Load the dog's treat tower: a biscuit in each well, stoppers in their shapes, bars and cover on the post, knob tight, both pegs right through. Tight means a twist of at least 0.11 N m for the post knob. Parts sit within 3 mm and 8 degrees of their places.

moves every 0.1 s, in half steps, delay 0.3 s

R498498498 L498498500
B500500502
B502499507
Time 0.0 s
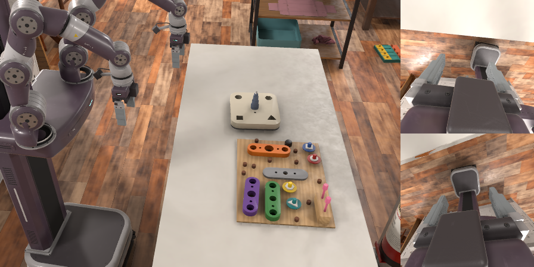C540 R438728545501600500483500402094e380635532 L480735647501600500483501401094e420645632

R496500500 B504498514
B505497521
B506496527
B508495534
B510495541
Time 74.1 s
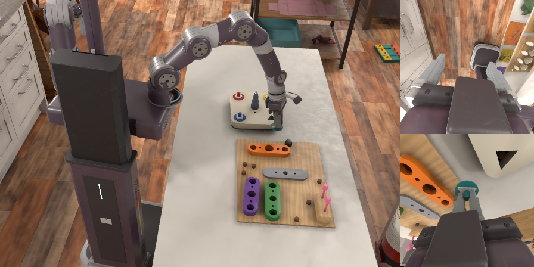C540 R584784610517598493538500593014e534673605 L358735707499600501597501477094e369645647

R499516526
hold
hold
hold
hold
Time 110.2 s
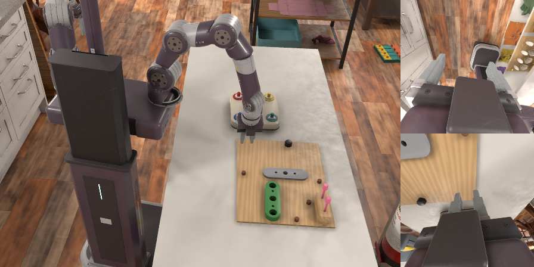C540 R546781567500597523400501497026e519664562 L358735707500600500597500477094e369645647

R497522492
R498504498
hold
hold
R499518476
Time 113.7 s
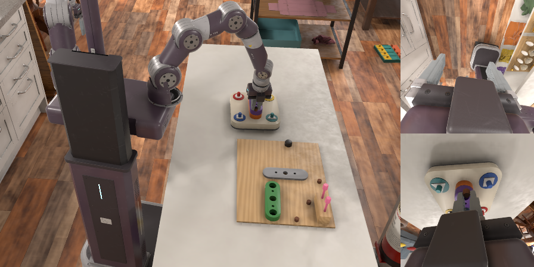C540 R562778630499597525400501492015e526665603 L358735708499600500597501477094e369645647

hold
hold
hold
R498498500
R498506500
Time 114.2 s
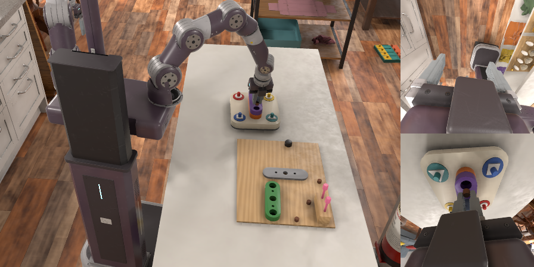C540 R564777634498596526400501491015e526666605 L358735707499600501597501477094e369645647

R498520498500502500500
R498524498
R500516500
R500508500
R498502498
hold
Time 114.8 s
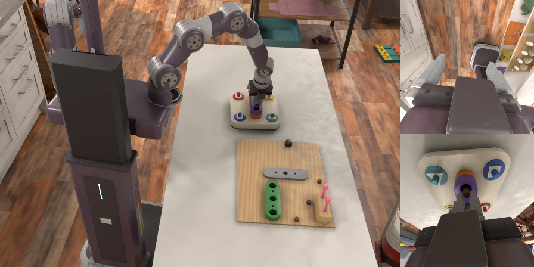C540 R564781634498597526400500492015e528669606 L358735707499600501597501477094e369645647

hold
hold
R498498500500500500509
hold
hold
hold
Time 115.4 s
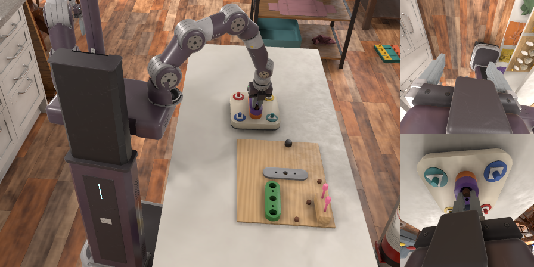C540 R564782634498596526400501492015e528669606 L358735707499600501597501477094e369645647

R504490488500504498500
R514474472500510498500
R529476445500516498500
R546494413500526498500
R556510395500532498500
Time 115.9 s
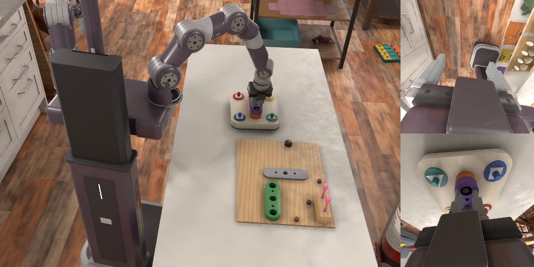C540 R564781633499597526400501493024e528669605 L358735707499600500597501477094e369645647

R559516391501536496500
R561516389501538496503
R561514389501540494500
R559514389503542494500
R559514389505542495500
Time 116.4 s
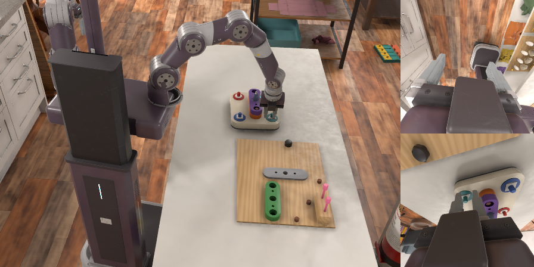C540 R579781607509596526402503522024e534671587 L358735707500600500597501477094e369645647

R559514389505542495500
R561512389505542493500
R561514389507540493500
R561514391509538495500
R561512391509536495500
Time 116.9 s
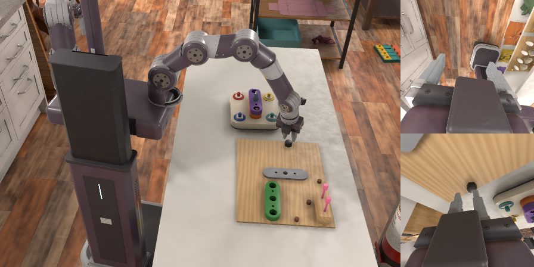C540 R596785577522594525418504558027e538681569 L358735707500600500597501477094e369645647

R559512391507532493500
R551512402507524493500
R540508427504516497500
R526504453503510496500
R511502481
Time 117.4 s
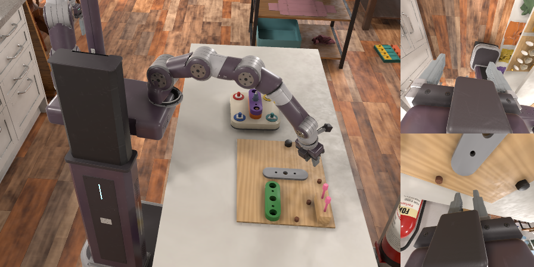C540 R611788549533591523439502580027e540695556 L358735707500600500597501477094e369645647

hold
hold
R500498500498500500500
hold
hold
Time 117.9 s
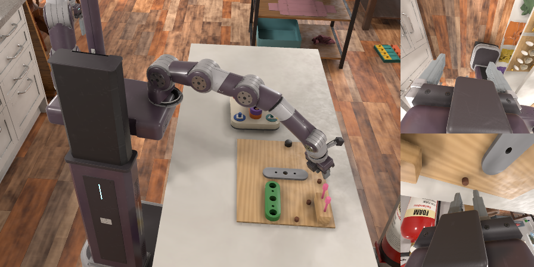C540 R617790538537590523446500584027e540706551 L358735707499600501597501477094e369645647

R498518502
R496538501
R498538502
R498526500
R498514500
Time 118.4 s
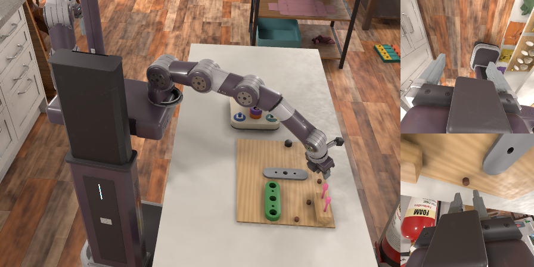C540 R617793538536590523446501584027e541710551 L358735707499600501597501477094e369645647

hold
hold
R498498500500500500486
hold
hold
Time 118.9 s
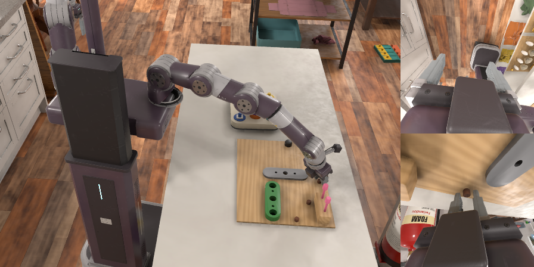C540 R617798538537590523446501584027e541714551 L358735707499600501597501477094e369645647

hold
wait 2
R494472511500498500500
R488448527500494500500
R473450563500490500500
R458464599500484500500
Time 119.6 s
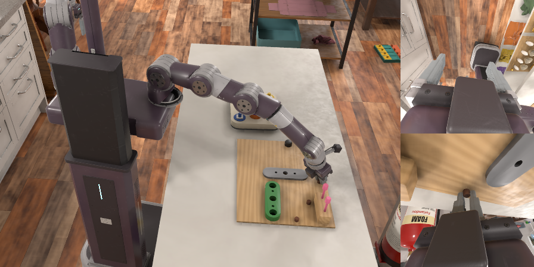C540 R617798538536590523446501584015e541715551 L358735707499600501597501477094e369645647

R452472617500480500500
R452474621500478502500
R452474619500478502500
R452474619502476502500
R450474618502474502500
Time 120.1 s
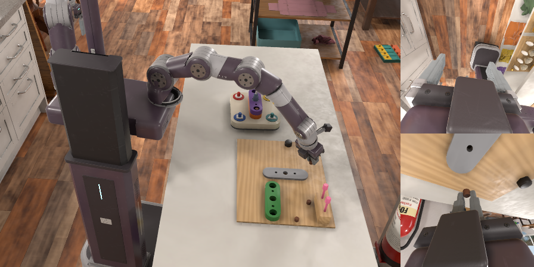C540 R608788561534590527435502576015e540688563 L358735707499600501597501477094e369645647

R450474618502474502500
R450472618502474500500
R450472620502474500500
R450474618502474502500
R450474618502474502500
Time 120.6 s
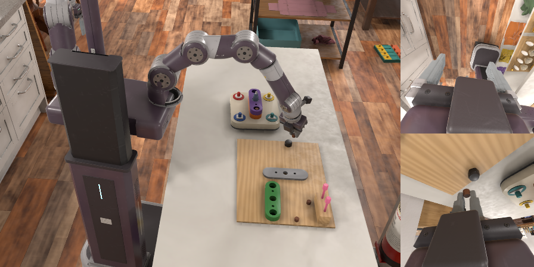C540 R596781594527590533420501560015e535675580 L358735707499600501597501477094e369645647

R452472619502474500500
R452472619502474500500
R450474618500476500500
R450474616500478500500
R452476615502478500500
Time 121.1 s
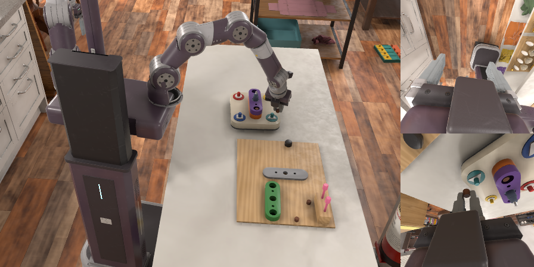C540 R584775623519590538409501542015e531669594 L358735707499600501597501477094e369645647

R455484609502480500500
R466512576502484502500
R480534542502490500500
R492528517502494500500
hold
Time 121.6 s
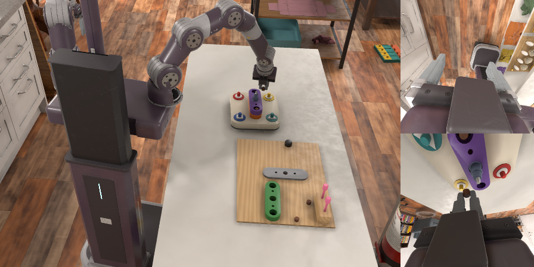C540 R570770657510591541402501521015e524667614 L358735708499600501597501477094e369645647

hold
hold
R483508518502500500500
R473518535
R480520526
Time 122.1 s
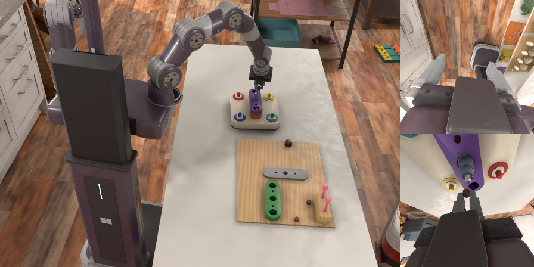C540 R569775661508590542402501518015e525670615 L358735707499600501597501477094e369645647

R493516507
R498514498
R498512498
hold
R498498500500500498500
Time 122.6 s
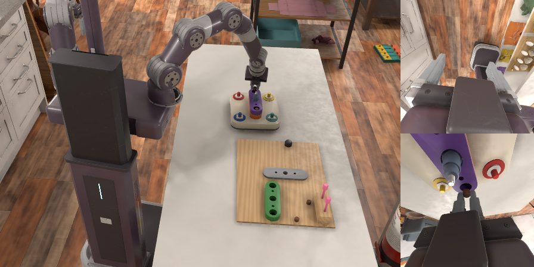C540 R565780666508590542402500518015e525674619 L358735708499600500597501477094e369645647

hold
R498498498
R500498498500500500509
R500498498
R498494498500500500504
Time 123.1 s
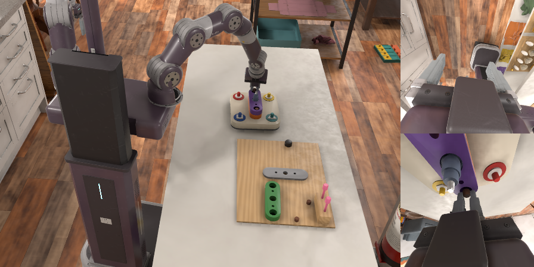C540 R565781666509590542402501518015e525675619 L358735707499600500597501477094e369645647

R497466492
R497440479496500499507
R498444441492500501500
R499464401490498503506
R502490379490498503500
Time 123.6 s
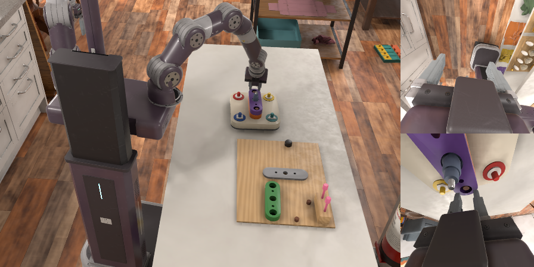C540 R566776665509590542402501518035e523669617 L358735708499600500597501477094e369645647

R501512373490498503506
R499520373488498502500
R499520371488500502506
R499518371488500502500
R497518370486498502506
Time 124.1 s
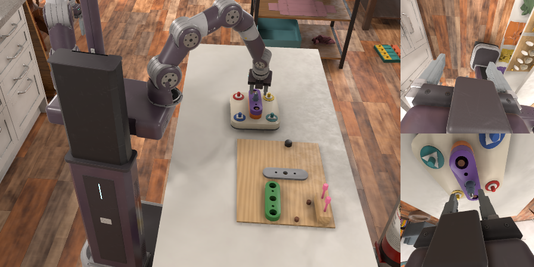C540 R566772636507594534401502516047e524663602 L358735707500600500597501477094e369645647

R499518371486498502500
R499520371485500504506
R499520371485500504500
R499518371486498502500
R499518371486498502500
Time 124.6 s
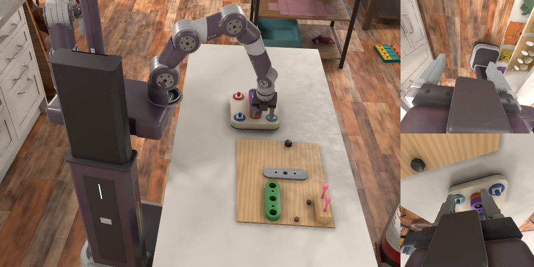C540 R566777602505597524401502515065e528664585 L358735707500600500597501477094e369645647

R499518369486500502500
R499518371486500502500
R499518371488498500500
R499518371488498500500
R499518373488500502500
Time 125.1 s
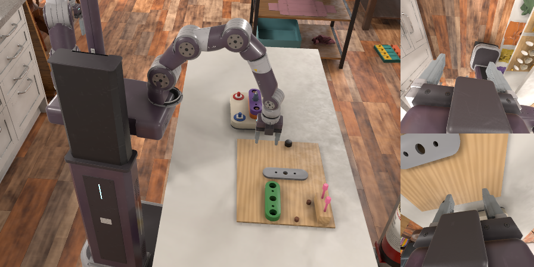C540 R567782570503599514401501514065e529667570 L358735707500600500597501477094e369645647

R499518375488500502500
R500516379490500501500
R499512399492500501500
R498508423
R497504459496500499500
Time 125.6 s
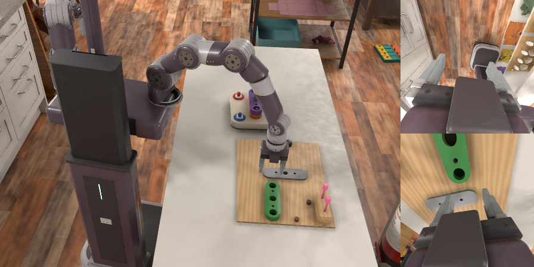C540 R567788535501600504401500513065e529676553 L358735707500600501597501477094e369645647

hold
hold
hold
R495516477498498500500
R494534457
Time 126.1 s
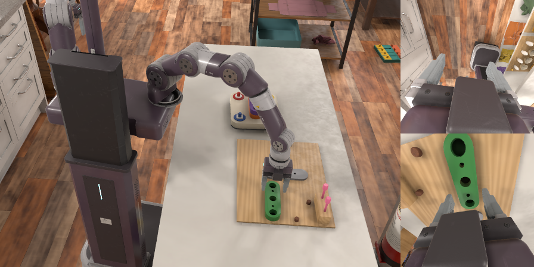C540 R567790518501600501401501513065e528682544 L358735707499600501597501477094e369645647

R494540467498500500500
R498534488
R498518500
hold
R498498502
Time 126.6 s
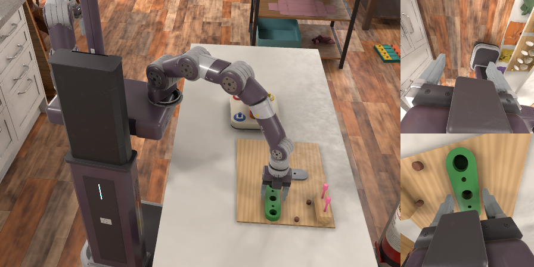C540 R567797512500600500401500512065e529690540 L358735707499600501597501477094e369645647

R500498500500500500480
hold
hold
hold
hold
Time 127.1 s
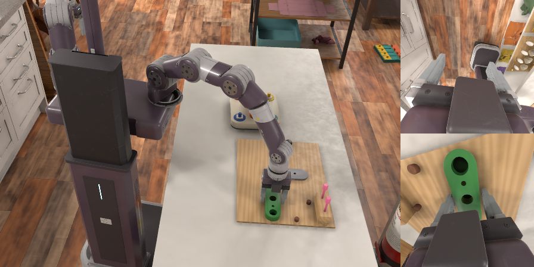C540 R567799512500600499401501512053e529691540 L358735707499600501597501477094e369645647

hold
R497472508
R497448522
R498448560
R497460600500498500500
R498466621
R497468625502498500500
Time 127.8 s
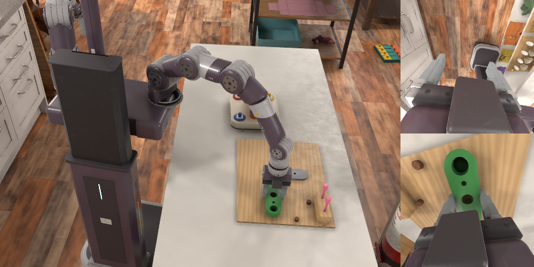C540 R567792516501600499401501513054e528682545 L358735707499600501597501477094e369645647

R495470624502498500500
R493470624502498500500
R496470623502498500500
R495470624502498500500
R496470623502498500500
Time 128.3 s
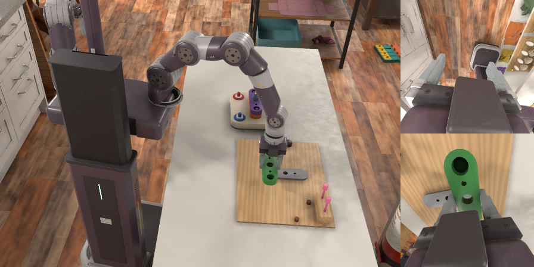C540 R566784545501600498401502511054e529671561 L358735707499600501597501477094e369645647

R495470624504496501500
R495470624
R496470623502498500500
R496468623
R498468623502498500500
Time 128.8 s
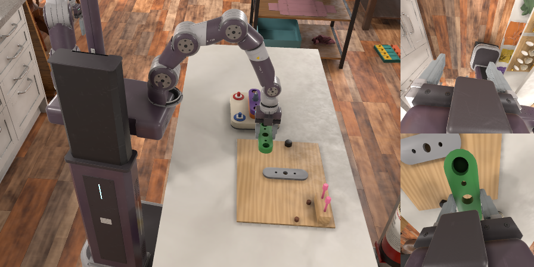C540 R565776583501600499400502508054e526661586 L358735707499600501597501477094e369645647

R498470623
R496470623502498500500
R496470623502496500500
R497474615
R498492591
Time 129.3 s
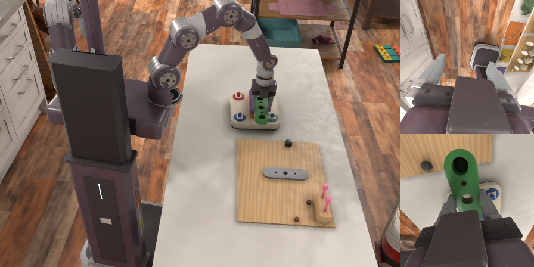C540 R564769613501600498400501507054e522659601 L358735707499600501597501477094e369645647

R498510558
R499510526
R499502506
hold
hold
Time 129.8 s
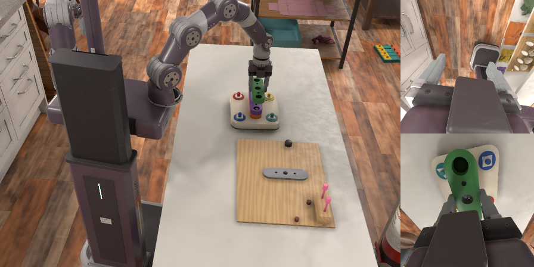C540 R564766641501600499400501505054e520662616 L358735708499600500597501477094e369645647

hold
hold
hold
R500498498
hold
hold
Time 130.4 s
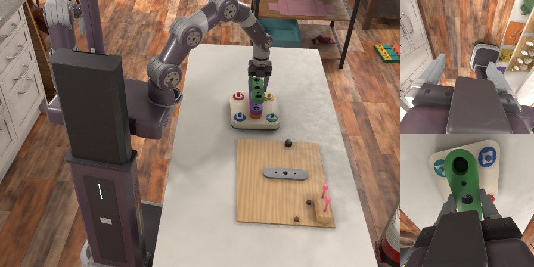C540 R564766641501600499400501505054e520662616 L358735707499600500597501477094e369645647

hold
R499504522502498500500
R500512542
R500530532
R499544510502500500500
R498536500
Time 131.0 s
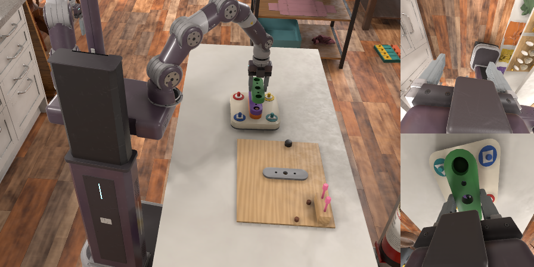C540 R564768644501600500400501504054e521665618 L358735707499600501597501477094e369645647

R498522498
R498516498
R498516500
R498516500
R500514498
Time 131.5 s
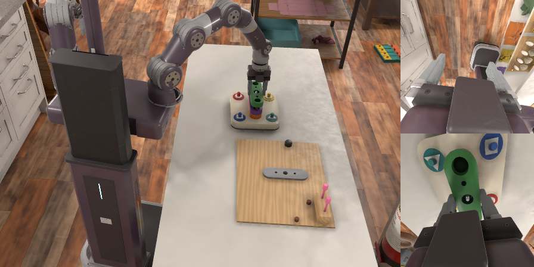C540 R564777647500600500400500504054e524671621 L358735707499600501597501477094e369645647

R500508498
hold
hold
R498498500500500500510
hold
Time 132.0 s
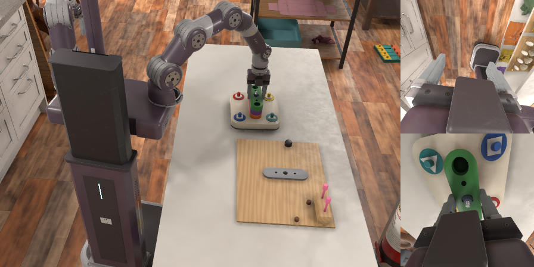C540 R564781647500600500400500504054e525673621 L358735707499600500597501477094e369645647

hold
hold
R495484495
R487458488500498500500
R484440466500494500492
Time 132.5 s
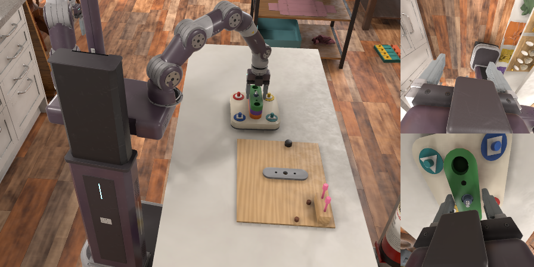C540 R564781647500600500400500504064e525673621 L358735707499600500597501477094e369645647

R487434434498490498500
R496454407496488497495
R509488388496488499500
R518510379496488499495
R523518376494486499500
